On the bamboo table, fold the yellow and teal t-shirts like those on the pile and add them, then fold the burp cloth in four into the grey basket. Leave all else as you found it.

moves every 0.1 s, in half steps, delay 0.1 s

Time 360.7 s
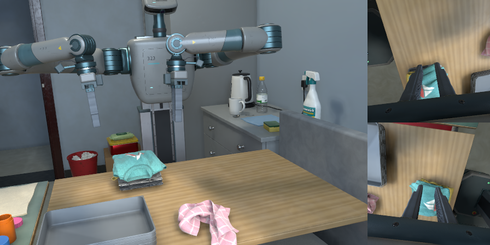C514 R424563528508599492473510596029e340506567 L493567547496599489527490404029e578499574

R490478409 L609484443497498490500
R492482410494500506500 L607488443
R494488421494500506500 L594492450498500493500
R496492439 L575494461498500495500
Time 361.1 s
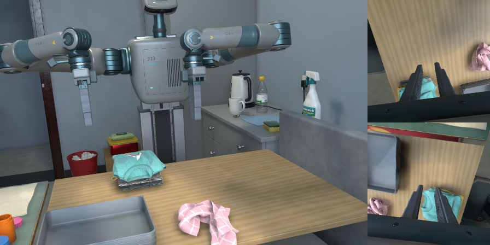C514 R422560515506599489473512596029e345504563 L508565539500599488527488405029e588498580

R498496463 L548498479
hold
L509498499
R500496500497500501500
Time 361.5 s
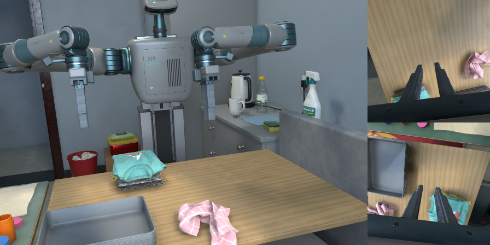C514 R421559505503599487473513595029e348504560 L519564533503599487527487405029e592498582

R501498503
hold
L502498501
L503502492499506497500
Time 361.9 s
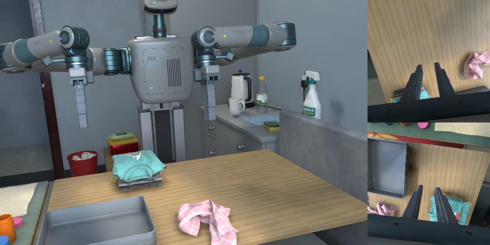C514 R421559505503599486473514595029e348504560 L520564532503599487527486405029e592498582

L505506480500514494500
L509512463501526490500
L512518449501534485500
L511522438502540482500
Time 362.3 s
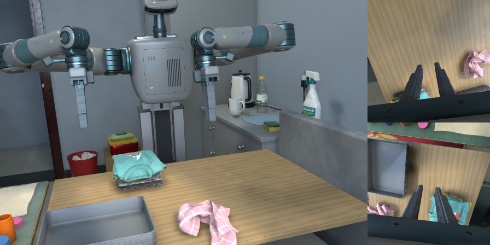C514 R421559505503599486473514595029e348504560 L520565530505599487520486403029e591499581

L513524434500544481500
L511526432500544481500
L512526430500544481500e452508473
L513528428500544481500e449508471
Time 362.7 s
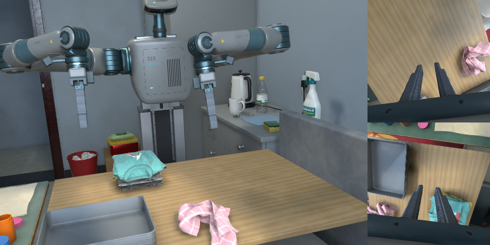C514 R421559505503599486473514595029e348504560 L522569519511598486496487401029e584501577

L511528427500544481500
L511530427500544481500
L509530427498544480500
L510532425498546480500
